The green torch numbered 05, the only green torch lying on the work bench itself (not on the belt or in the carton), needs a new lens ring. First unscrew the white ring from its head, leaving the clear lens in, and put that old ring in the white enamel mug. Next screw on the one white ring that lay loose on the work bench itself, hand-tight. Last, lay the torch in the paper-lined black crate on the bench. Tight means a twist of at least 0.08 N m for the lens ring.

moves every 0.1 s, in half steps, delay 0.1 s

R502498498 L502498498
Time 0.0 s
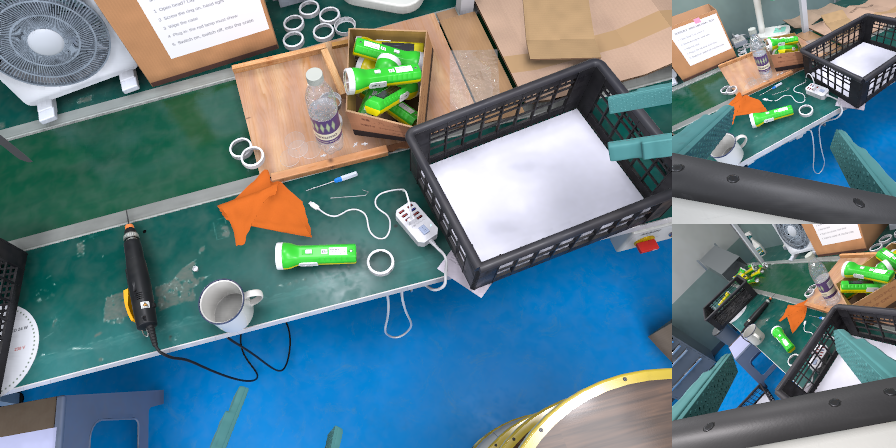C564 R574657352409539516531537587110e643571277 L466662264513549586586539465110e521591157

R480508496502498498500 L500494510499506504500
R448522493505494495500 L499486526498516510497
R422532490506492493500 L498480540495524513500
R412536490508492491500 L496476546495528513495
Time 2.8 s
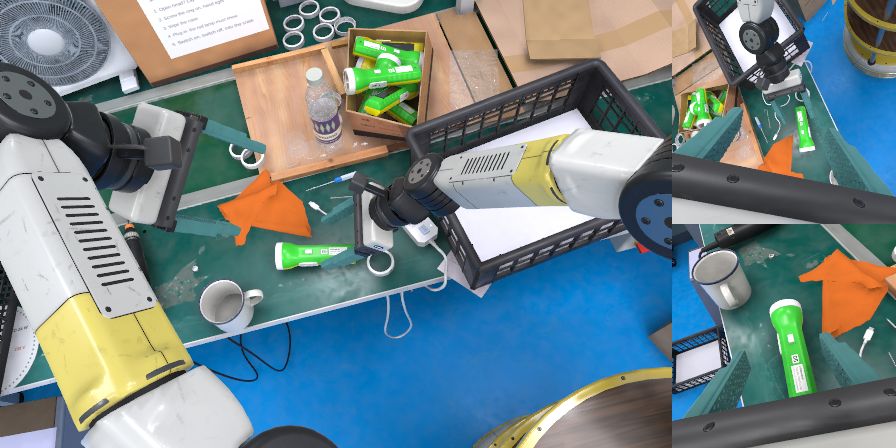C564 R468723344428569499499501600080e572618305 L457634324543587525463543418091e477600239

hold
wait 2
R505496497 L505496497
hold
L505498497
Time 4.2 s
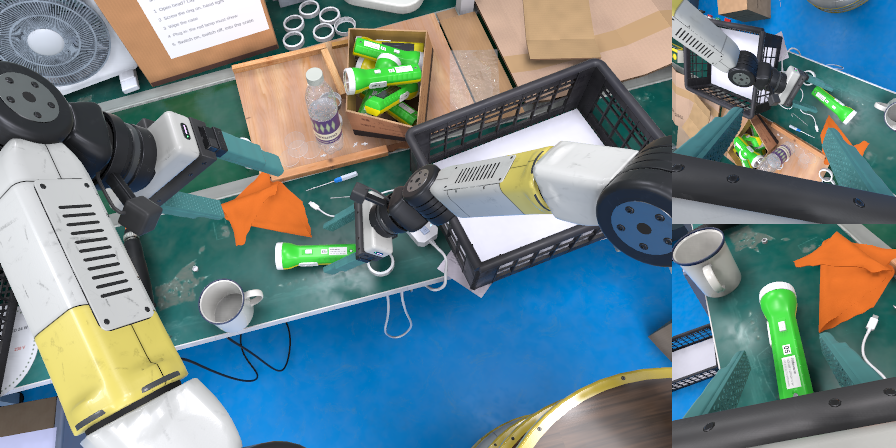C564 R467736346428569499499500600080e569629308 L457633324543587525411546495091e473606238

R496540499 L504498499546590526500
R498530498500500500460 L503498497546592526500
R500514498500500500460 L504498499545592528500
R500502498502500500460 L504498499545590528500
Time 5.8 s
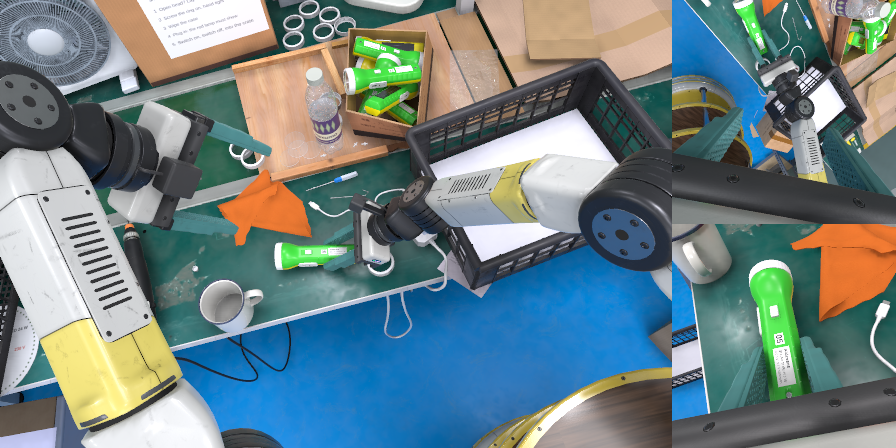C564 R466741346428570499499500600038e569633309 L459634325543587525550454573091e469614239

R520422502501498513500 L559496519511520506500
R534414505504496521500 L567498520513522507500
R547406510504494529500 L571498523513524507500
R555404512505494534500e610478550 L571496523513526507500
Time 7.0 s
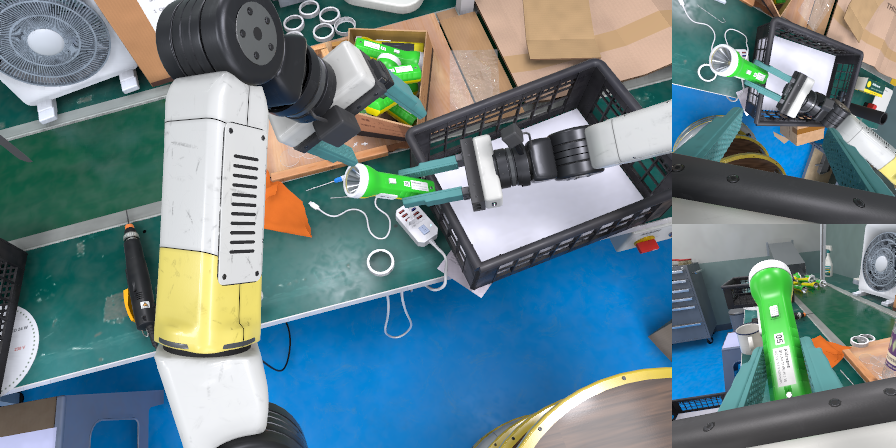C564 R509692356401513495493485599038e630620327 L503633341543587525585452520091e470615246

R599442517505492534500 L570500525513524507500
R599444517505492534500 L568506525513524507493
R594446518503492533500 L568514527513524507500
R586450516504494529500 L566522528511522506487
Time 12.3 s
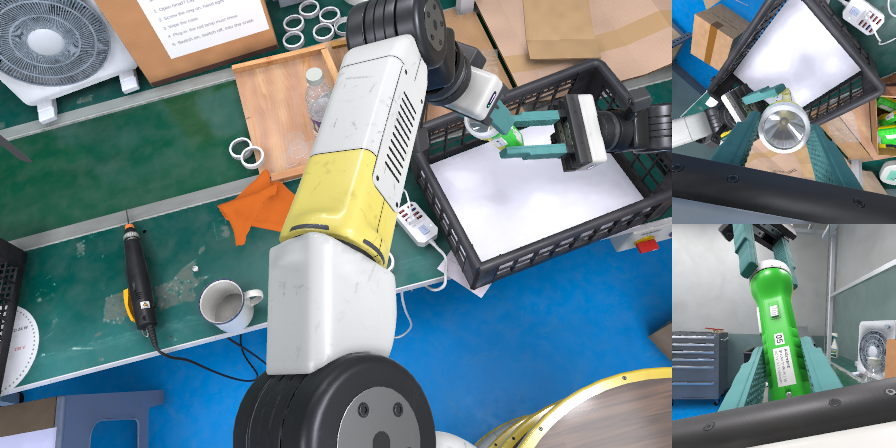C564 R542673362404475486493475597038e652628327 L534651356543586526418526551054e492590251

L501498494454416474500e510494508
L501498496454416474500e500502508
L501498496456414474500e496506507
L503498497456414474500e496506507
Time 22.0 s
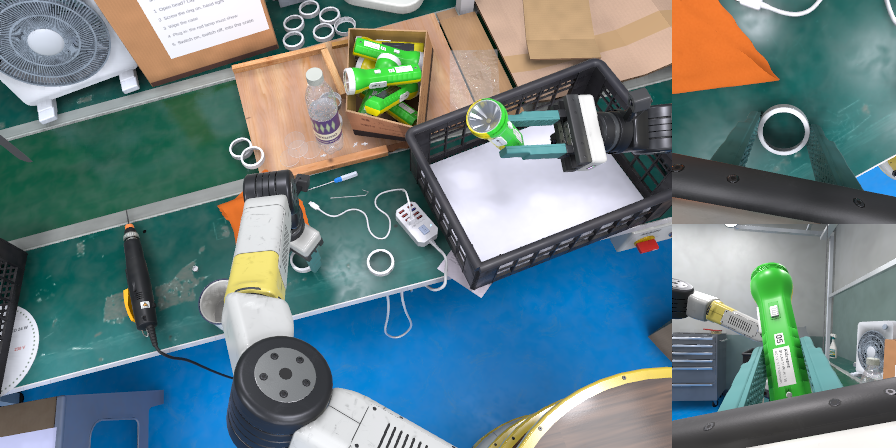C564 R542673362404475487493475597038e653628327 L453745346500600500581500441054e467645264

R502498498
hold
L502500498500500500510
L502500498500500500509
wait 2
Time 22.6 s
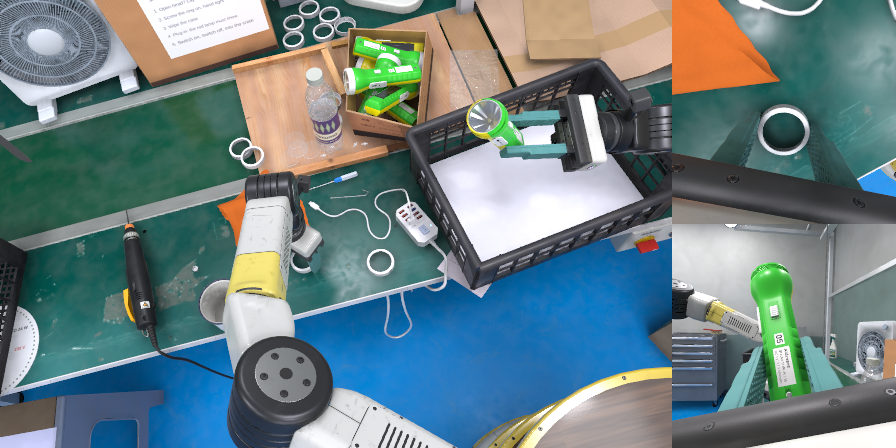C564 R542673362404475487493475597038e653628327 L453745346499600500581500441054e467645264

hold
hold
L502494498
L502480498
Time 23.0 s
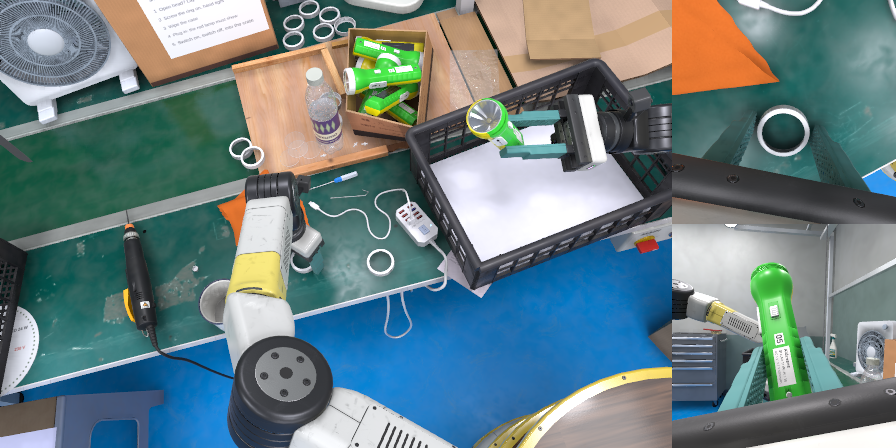C564 R542673362404475487493475597038e653628327 L453745346500600500581500441063e467645264

L500466498
L500474498
hold
hold
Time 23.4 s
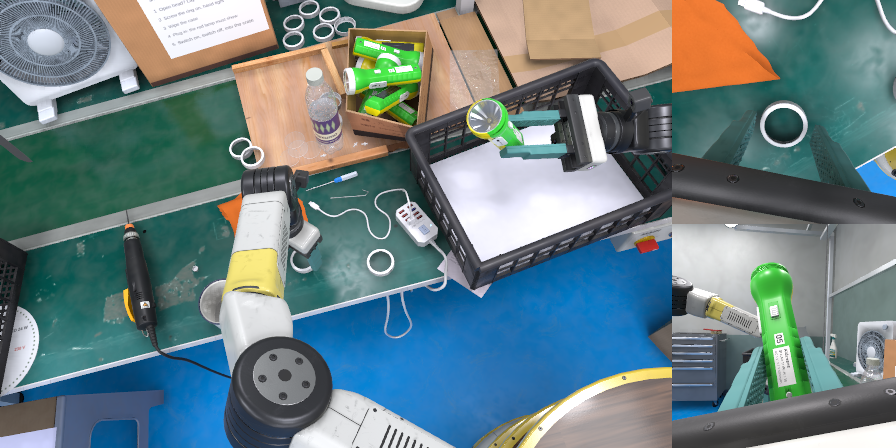C564 R542673362404475487493475597038e653628327 L453741346500600500581500441063e467643263

L502498498500500500460
L502498498500500500460
L502498498500500500460
L502498498500500500460
L500498498500500500473
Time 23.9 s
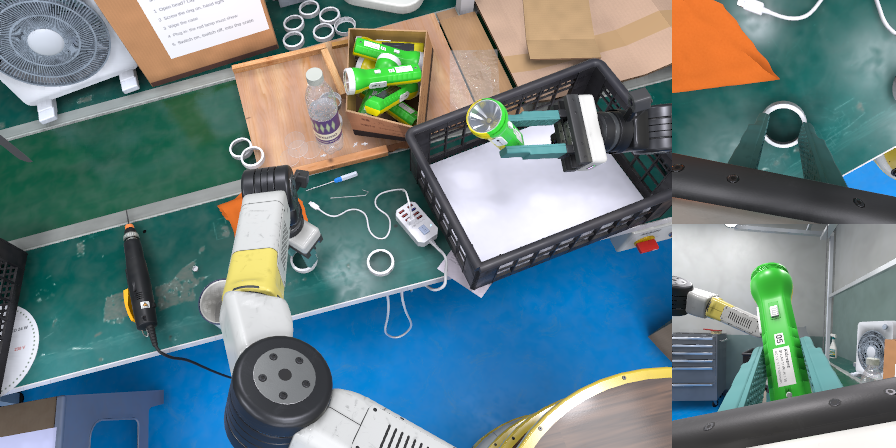C564 R542673362404475487493475597038e653628327 L453741346500600500581500441023e467643264

hold
hold
hold
hold
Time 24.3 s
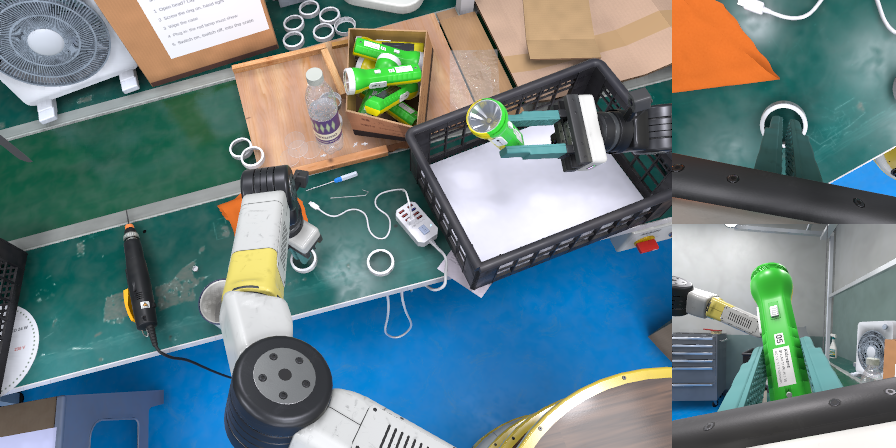C564 R542673362404475487493475597038e653628327 L453741346500600500581500441007e467643264

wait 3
L501508496
L501518496500500500516
L501518496
L500512498
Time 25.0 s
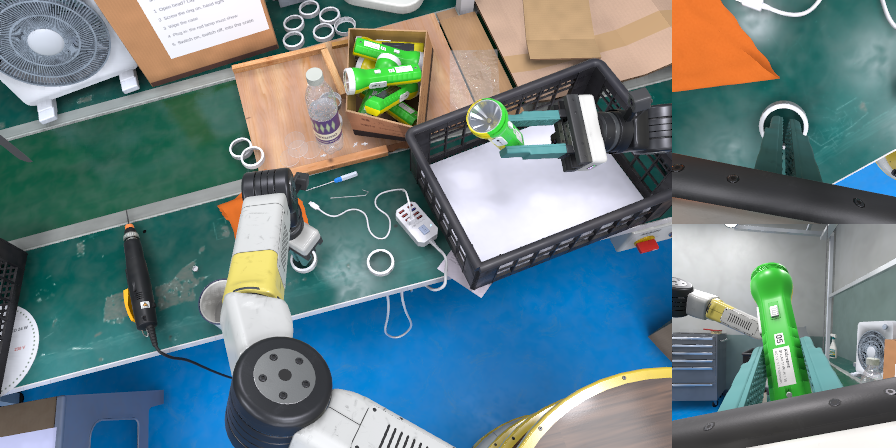C564 R542673362404475487493475597038e653628327 L453744345500600500581500441007e467645264

hold
L502500498
hold
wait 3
L499474496502496500500
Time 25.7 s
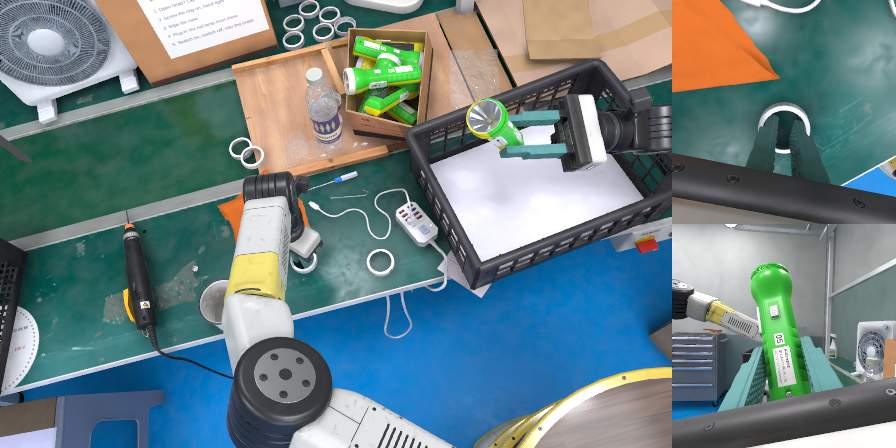C564 R542673362404475487493475597038e653628327 L453745345500600500581500441016e467645264

L495444495502492500500
L491422492500488500500
L488412487500486500500
L472416476500484500500
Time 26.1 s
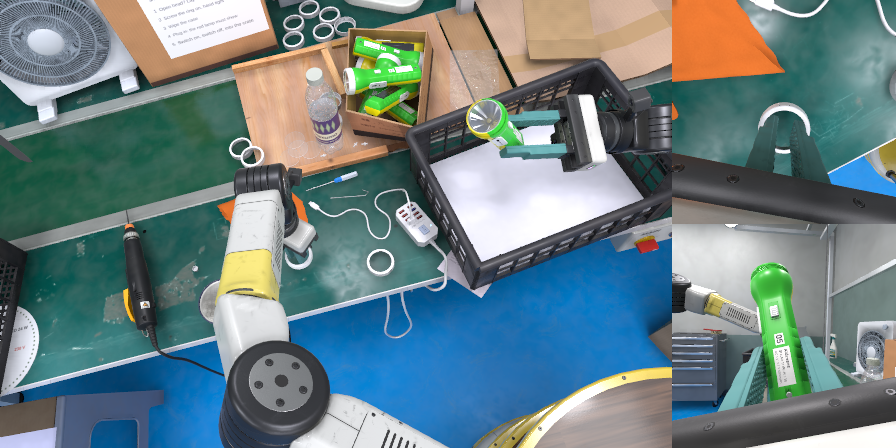C564 R542673362404475487493475597038e653628327 L451735344500600500584500446017e467639261

L455428462498480500500
L441454453500480500500
L432476447500482500500
L426494443500484500500
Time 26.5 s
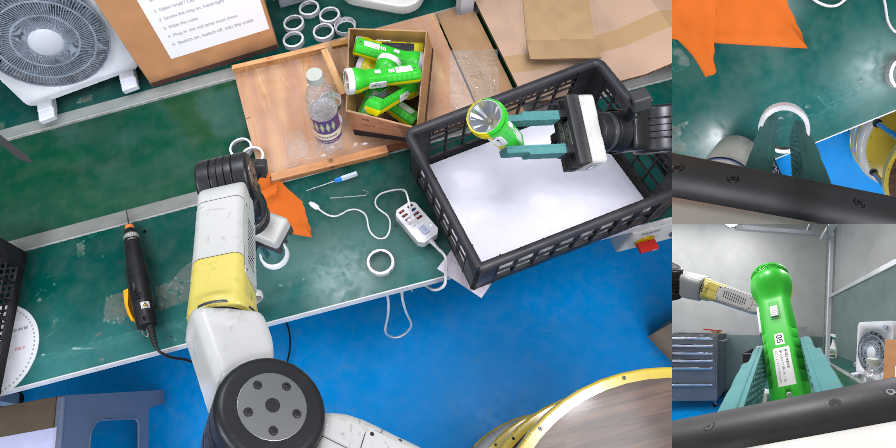C564 R542673362404475487493475597038e653628327 L440719336500600500592500460017e465630252

L428502444500484500500
L432506445500486500500
L441504453500488500500
L455502462500490500500
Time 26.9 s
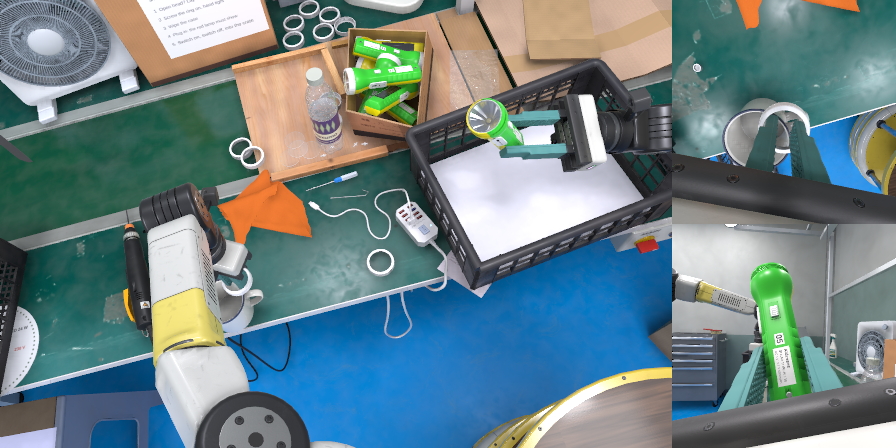C564 R542673362404475487493475597038e653628327 L423720324500600500596500471017e463633246

L467502473500492502500
L483500484
hold
L502496498500500500500
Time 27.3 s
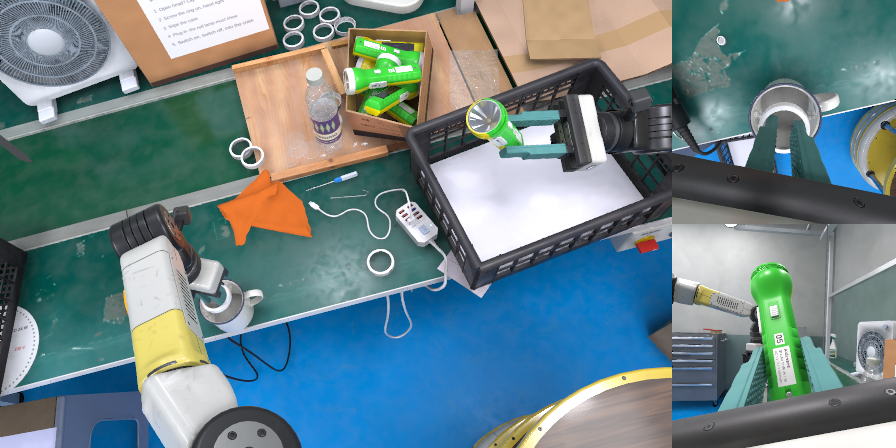C564 R542673362404475487493475597038e653628327 L417721319500600500597500475017e462634245

hold
hold
L502498498
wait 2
L504496499
hold
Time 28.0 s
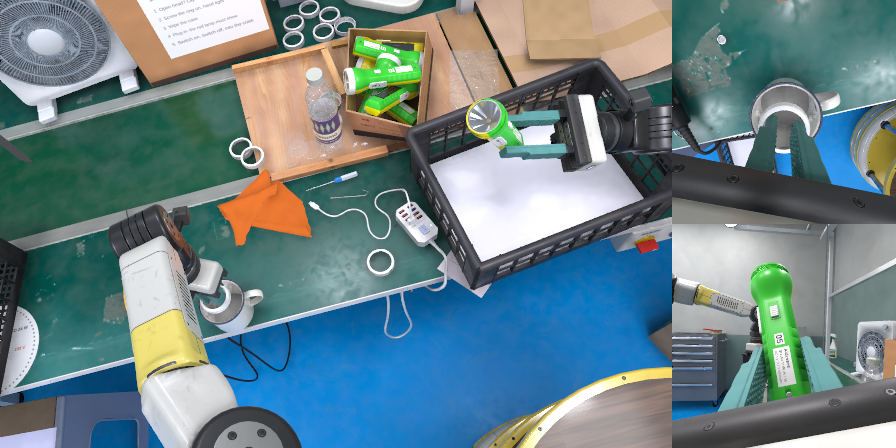C564 R542673362404475487493475597038e653628327 L417721319500600500597500475017e462634245

hold
L502498498
hold
L504512501
L506536501
L504558501
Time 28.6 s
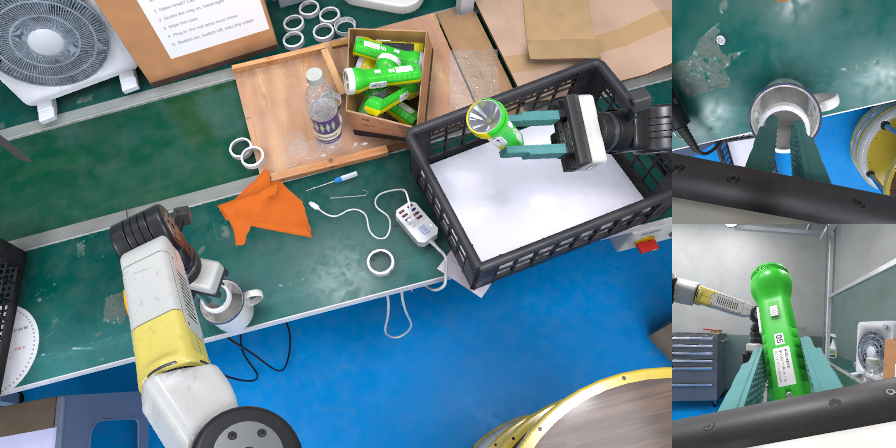C564 R542673362404475487493475597038e653628327 L417723319500600500597500475017e461636245

L504568501
L504564501
L502552498
L503540497
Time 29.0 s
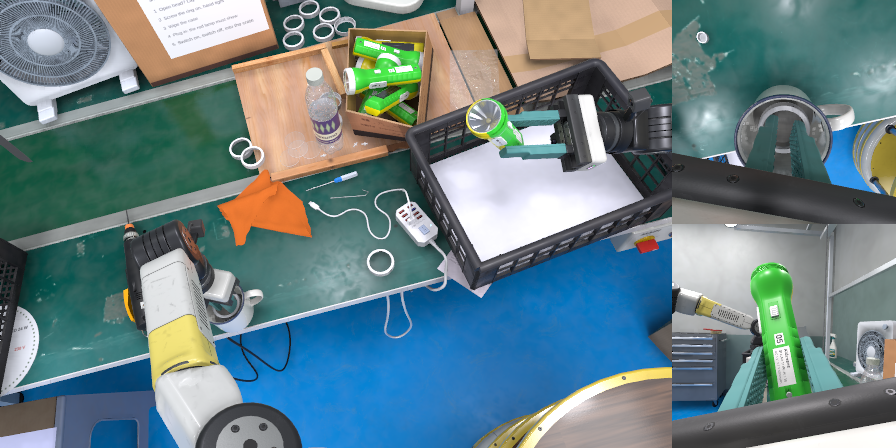C564 R542673362404475487493475597038e653628327 L418738320500600500597500475017e460644247

L502530498
L502520498
hold
hold
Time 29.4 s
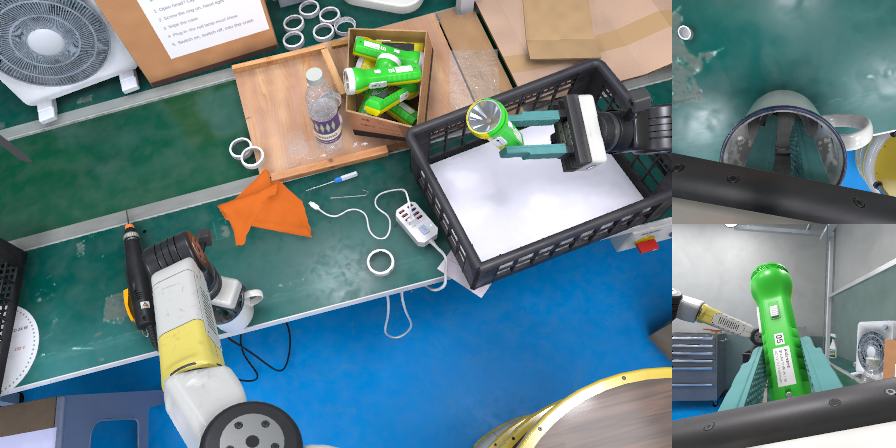C564 R542673362404475487493475597038e653628327 L418744320500600500597500475017e460647247

L500498498500500500492
hold
hold
hold
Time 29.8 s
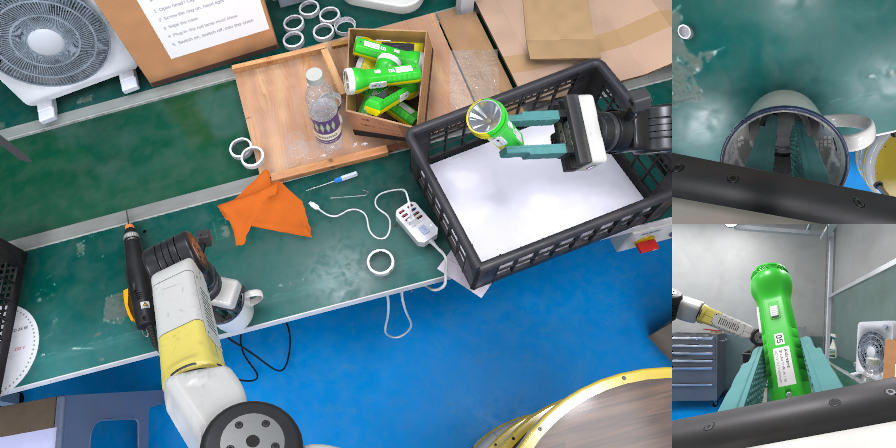C564 R542673362404475487493475597038e653628327 L418744320500600500597500475015e460647247

hold
hold
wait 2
L502466498
L502432498
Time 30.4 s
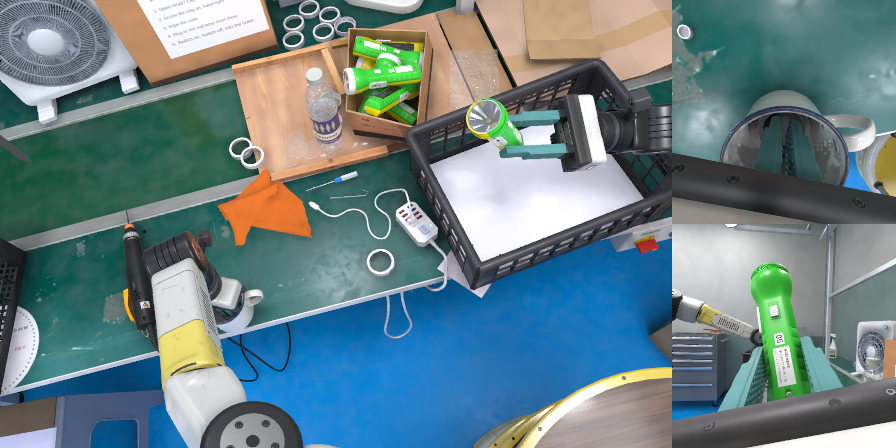C564 R542673362404475487493475597038e653628327 L418741320500600500597500475007e460646247

L502408498
L508402500500502500500
L533412507500508500500
L562434515500516500500
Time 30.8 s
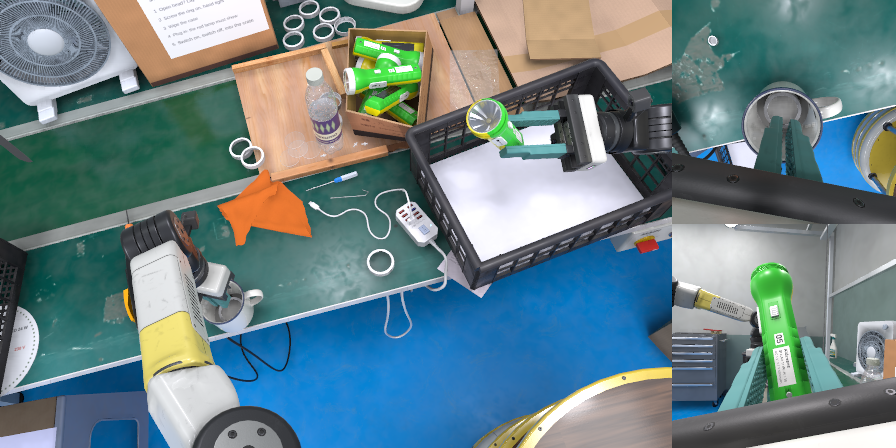C564 R542673362404475487493475597038e653628327 L421722320500600500596500473007e462633244

L583466522500524500500
L595494526500530500516
L597508527500534500500
L593508524500536498528
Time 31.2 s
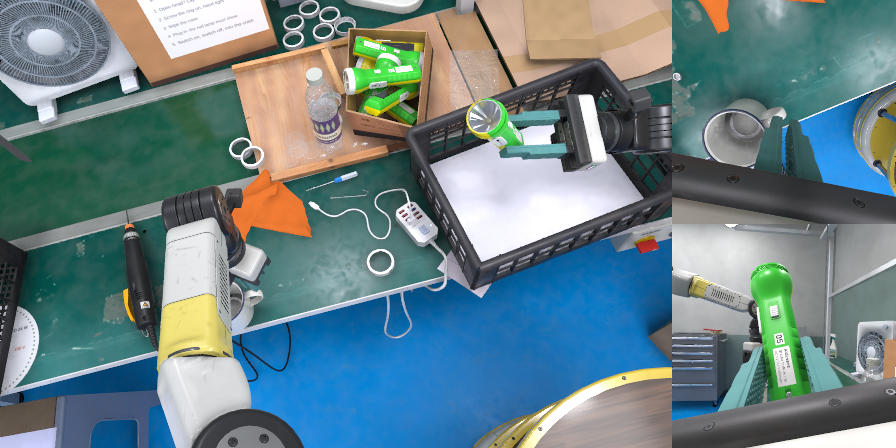C564 R542673362404475487493475597038e653628327 L440719326499600500588501452007e464626244

L587510523500536498500
L583512524500536500518
L581512523500536500500
L581510521500536498512
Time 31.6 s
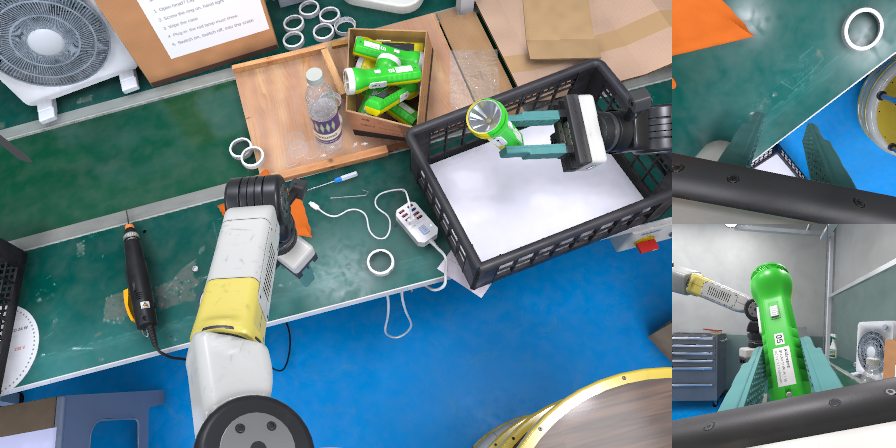C564 R542673362404475487493475597038e653628327 L457721331499600500573501432046e465625246

L583510522500538498500
L581512523500538500517
L583516524500536500500
L583522522500534500500
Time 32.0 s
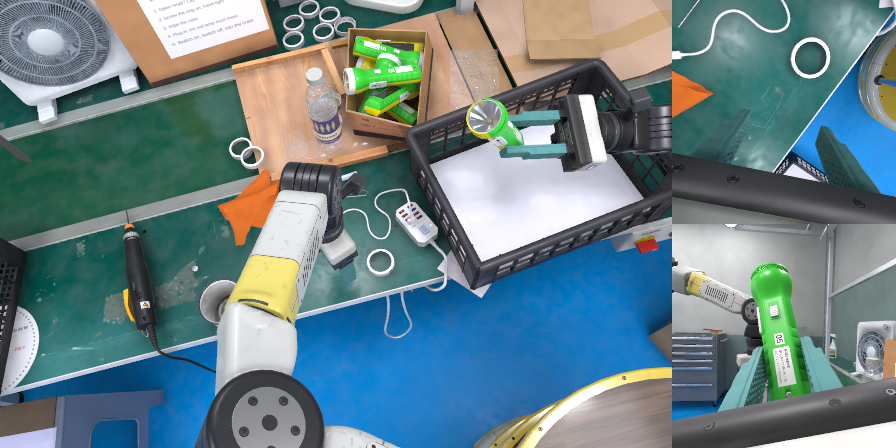C564 R542673362404475487493475597038e653628327 L477725337500600500548500412075e468626254

L575532520500528500500
L564540518500522500500
L547542512500512498500
L527536506
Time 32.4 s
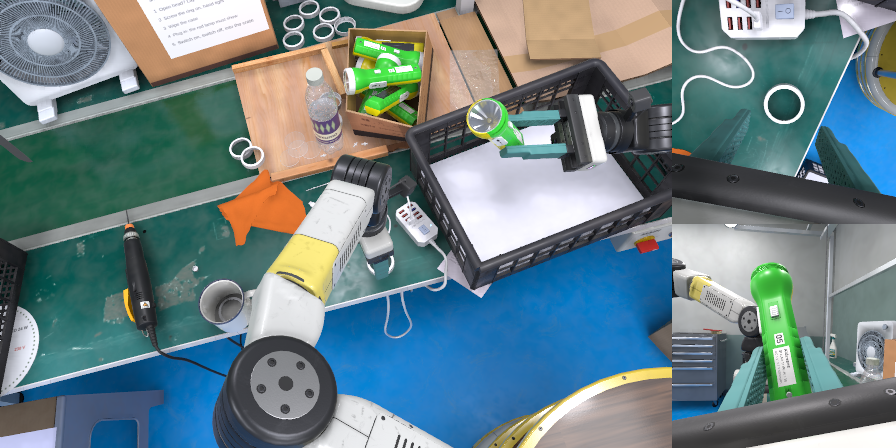C564 R542673362404475487493475597038e653628327 L491733341500600500532500405075e470631262

L512520501
L502504498
hold
L500498498
L500502500
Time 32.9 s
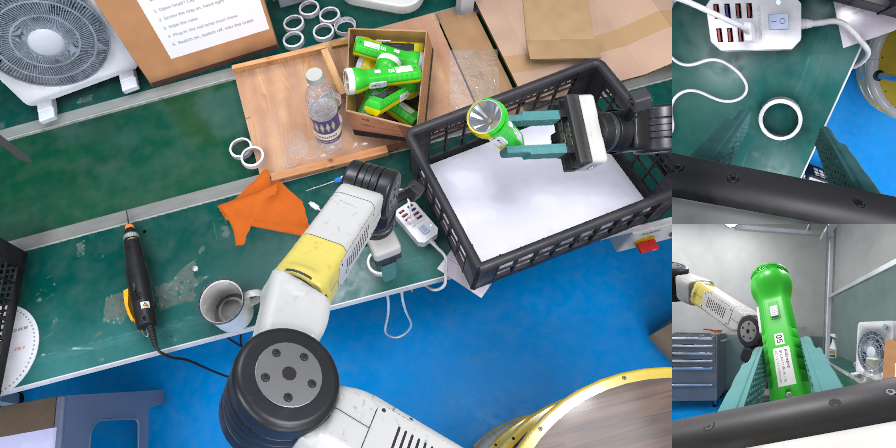C564 R542673362404475487493475597038e653628327 L492736341500600500532500405075e470632263

L500518502
L497534503500500500493
L498538502
L500530500
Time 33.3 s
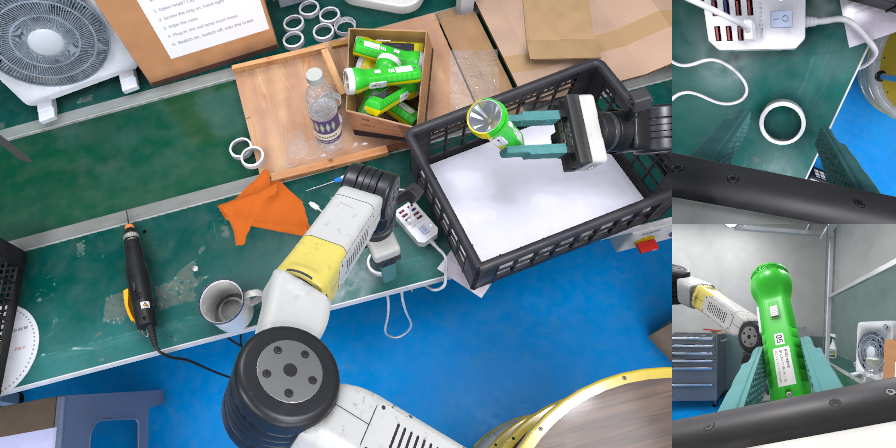C564 R542673362404475487493475597038e653628327 L492742342501600500532500405075e469637265

L502516498
hold
L500498498
L500498498500500500460
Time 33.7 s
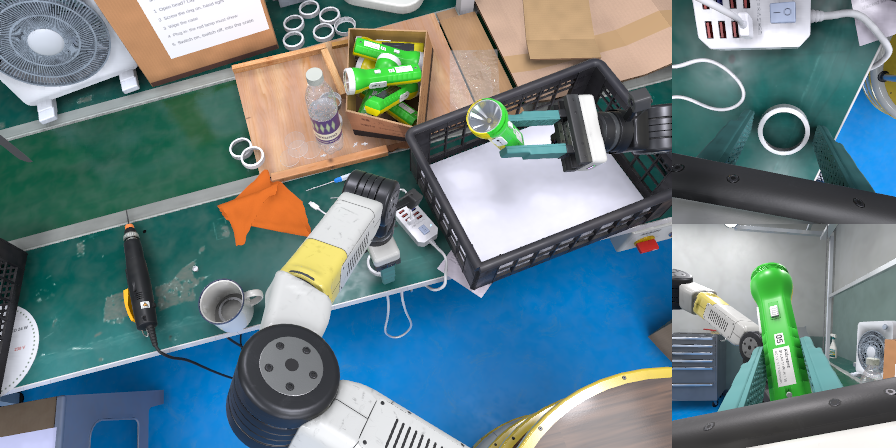C564 R542673362404475487493475597038e653628327 L492745342500600500532500405068e469638266

L500498498500500500460
L500498498500500500490
L500498498500500502490
L500498498500500502490
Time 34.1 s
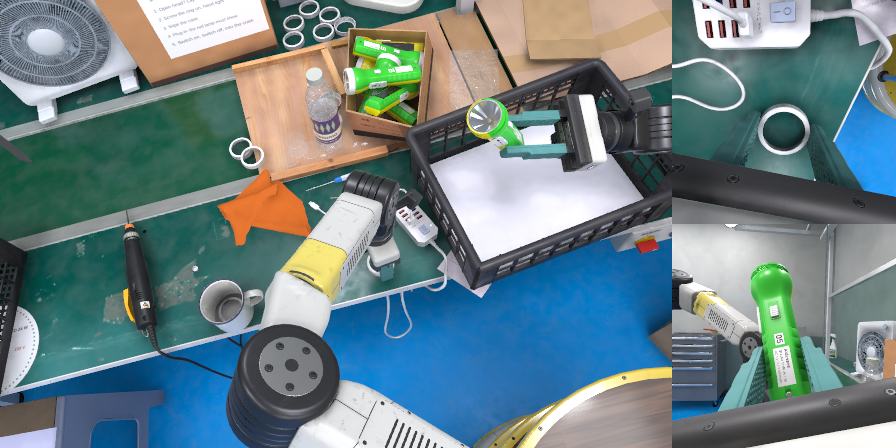C564 R542673362404475487493475597038e653628327 L492745342500600500532500405054e469638266

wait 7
L500500498
hold
hold
L500470498
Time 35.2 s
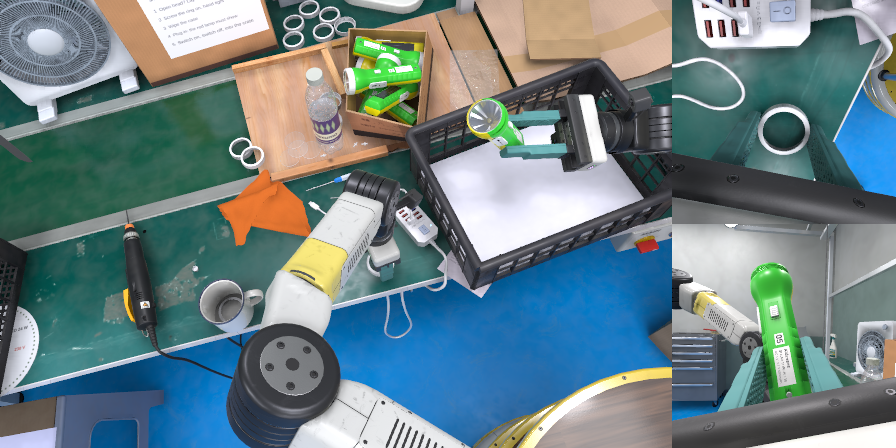C564 R542673362404475487493475597038e653628327 L492745342500600500532500405054e469638266

L500438498
L502414498
L504400499500498498500
L506394499501496496500e507458479
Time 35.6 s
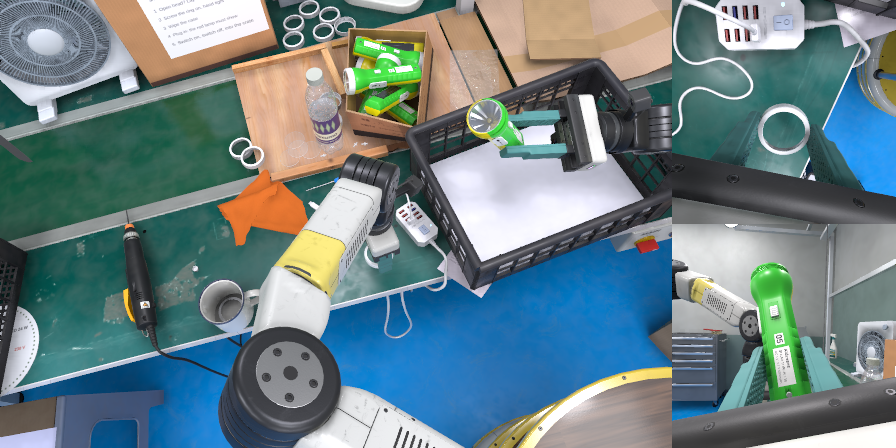C564 R542673362404475487493475597038e653628327 L492727342500600500533500406054e471627262

L512396502502492492500
L518396504502488488500
L522396503502486488500
L524398503503484486500
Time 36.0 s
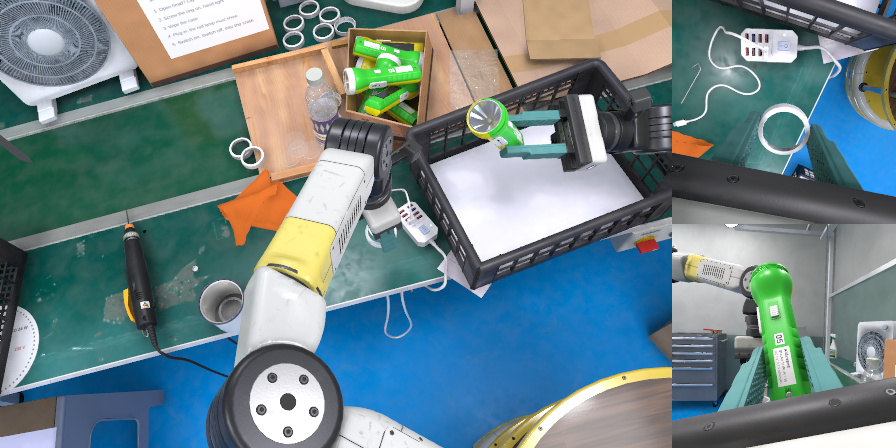C564 R542673362404475487493475597038e653628327 L495704343507600503540500409054e473617256

L529398506504482482500
L531398507504480480500
L529398506504480480500
L529398506504480482500e510480492
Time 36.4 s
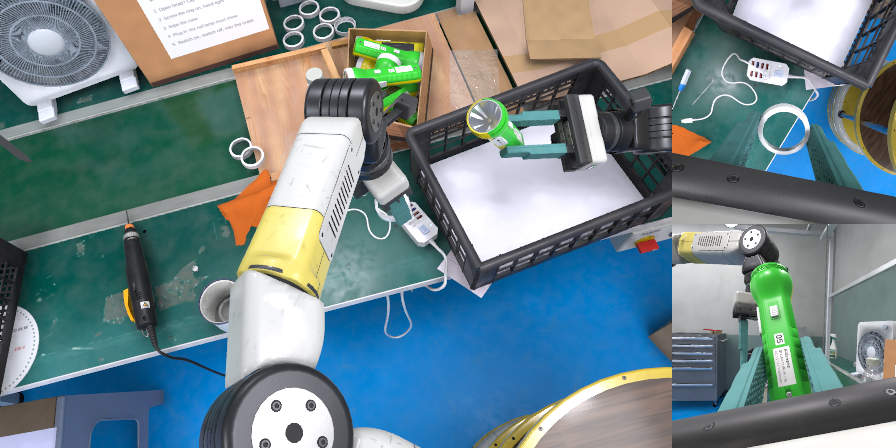C564 R542673362404475487493475597038e653628327 L502681344520598508553496416054e475609251

L531396507504480482500
L531398507504480480500
L531398509504478480500
L535398509504478480500
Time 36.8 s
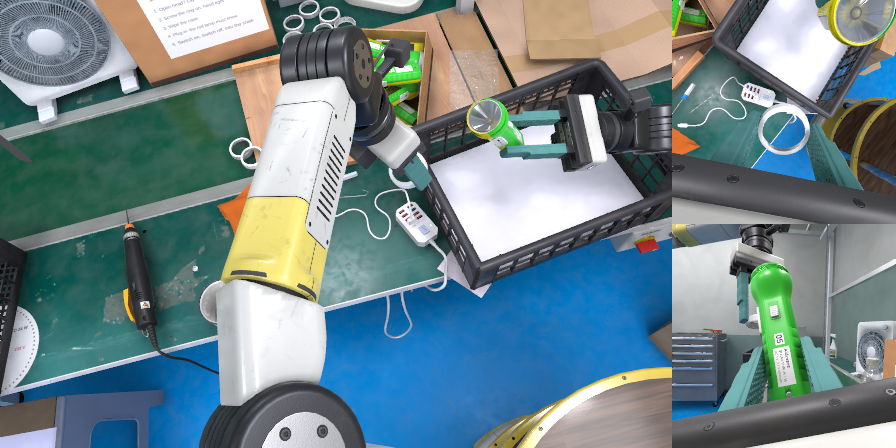C564 R542673362404475487493475597038e653628327 L508658346532594515565490425054e478603248

L543402511504480480500e516480501
L556422516504480482500e514486509
L569444523503482484500
L571474523502488488500
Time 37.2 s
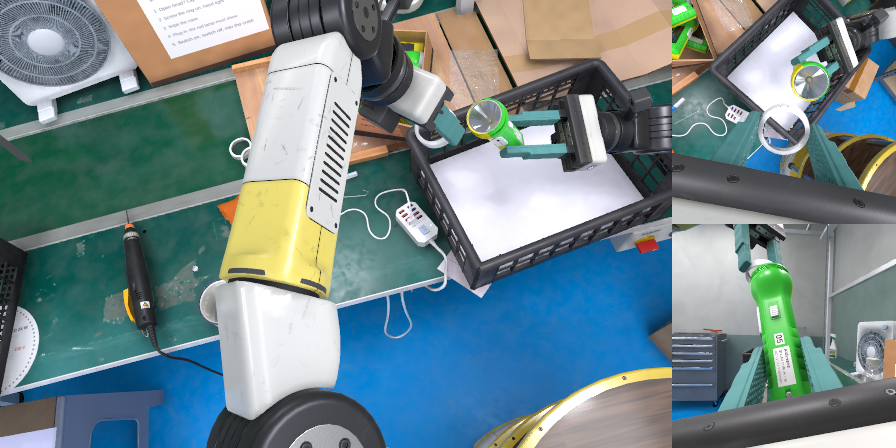C564 R542673362404475487493475597038e653628327 L520641350541588523574482435054e482598248

L561502521504492493500
L544520515
L527524510
L514516503
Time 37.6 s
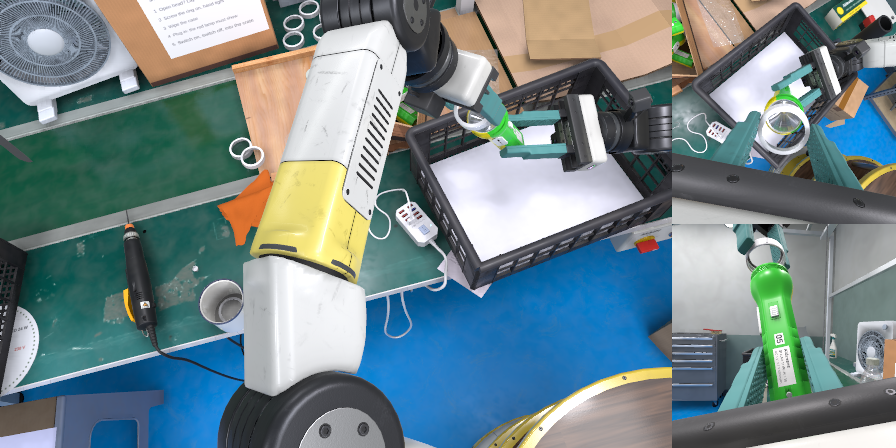C564 R542673362404475487493475597038e653628327 L530644354543587525576480438054e484597251

L504506499
hold
hold
L505508497513492499500
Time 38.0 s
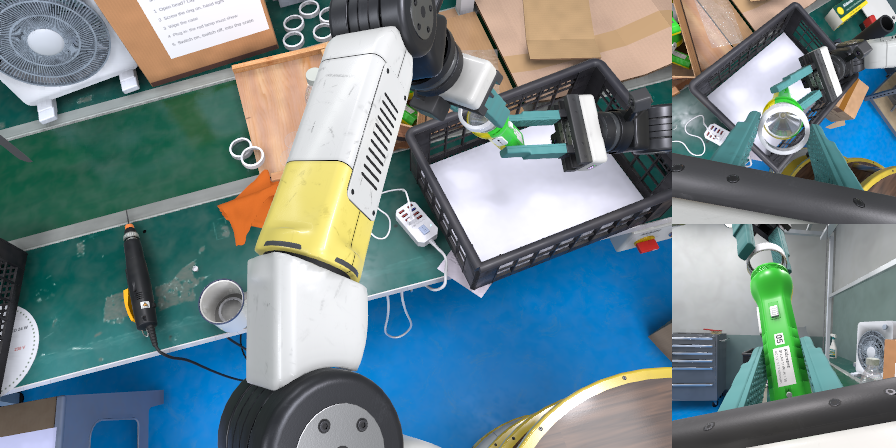C564 R542673362404475487493475597038e653628327 L531645354543586526576481438054e484598251

L507516497527486498500e491484439
L507514495533486499500e501472427
L507510497531486498500e512468435
L506506499519490498500e514476464
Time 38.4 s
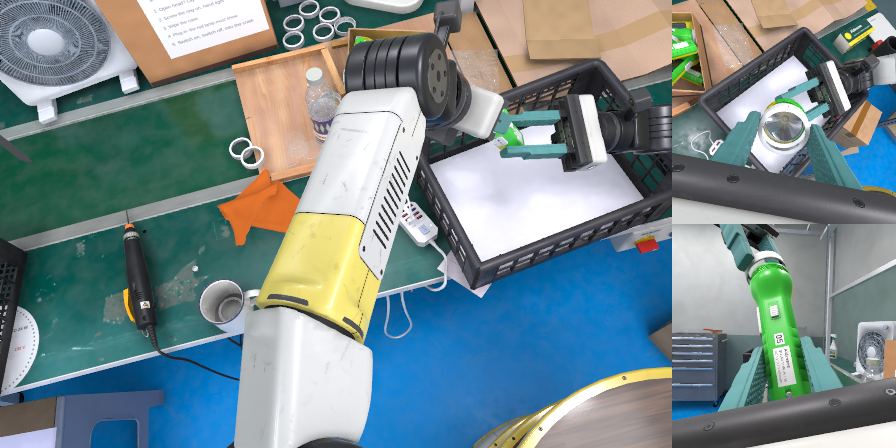C564 R542673362404475487493475597038e653628327 L532648354540578548582492443054e484592236

L503504503e509488494
L501504506
L503500507496502501500
L503500505485508501500
